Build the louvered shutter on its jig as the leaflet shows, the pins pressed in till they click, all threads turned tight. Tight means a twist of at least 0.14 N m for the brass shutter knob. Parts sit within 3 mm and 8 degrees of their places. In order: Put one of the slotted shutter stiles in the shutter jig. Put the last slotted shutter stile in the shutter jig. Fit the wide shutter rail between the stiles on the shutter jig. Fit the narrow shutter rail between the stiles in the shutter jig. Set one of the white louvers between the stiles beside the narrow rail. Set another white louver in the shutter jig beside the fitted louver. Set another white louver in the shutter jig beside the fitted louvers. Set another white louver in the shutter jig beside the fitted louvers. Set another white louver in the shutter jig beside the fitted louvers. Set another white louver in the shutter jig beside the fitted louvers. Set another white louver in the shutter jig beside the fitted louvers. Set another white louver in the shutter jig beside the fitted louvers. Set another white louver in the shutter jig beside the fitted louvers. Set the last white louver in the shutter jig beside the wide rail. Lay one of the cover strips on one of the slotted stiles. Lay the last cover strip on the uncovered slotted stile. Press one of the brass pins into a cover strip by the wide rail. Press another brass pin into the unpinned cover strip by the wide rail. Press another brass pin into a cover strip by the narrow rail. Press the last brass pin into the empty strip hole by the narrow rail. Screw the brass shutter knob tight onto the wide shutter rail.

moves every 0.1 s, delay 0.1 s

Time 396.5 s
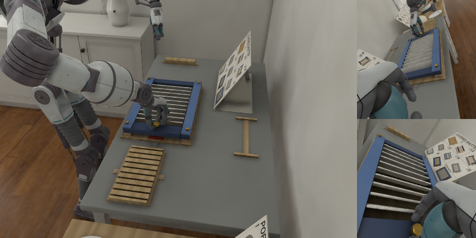C536 R477711538501600499558500582030t522533653i530583655m505583655e405590445 L472681702501600500470500595011t524464633i526419635m509446592e373598781

R501500499500484500500
R501500500500484500500e501509500
R500500500500482501500e494523498
R499501500500475501500e494531498
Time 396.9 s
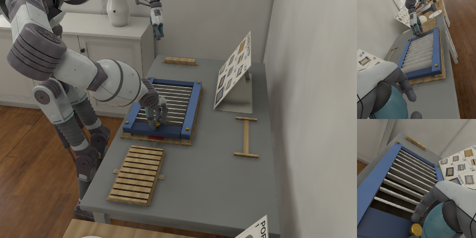C536 R477711538501600500538500593030t522533653i530583655m505583655e410587447 L472681703501600500470500595011t524464633i526419635m509446592e373598781

R500499499500469500500
R499501500500465500500
R502499500500457500500e529511515
R502501499499449501500
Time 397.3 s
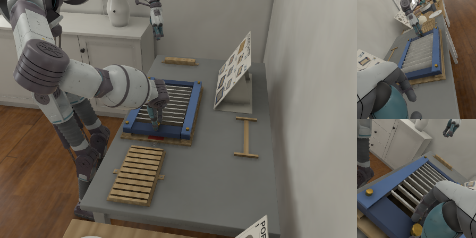C536 R477711537501600500494500600030t522533653i530583655m505583655e411597448 L472681702501600500470500595011t524464633i526419635m509446592e373598781

R503501499499444501500e551504529
R502501499499442501500
R502500499498442501500e553497536
R502500499498442501500
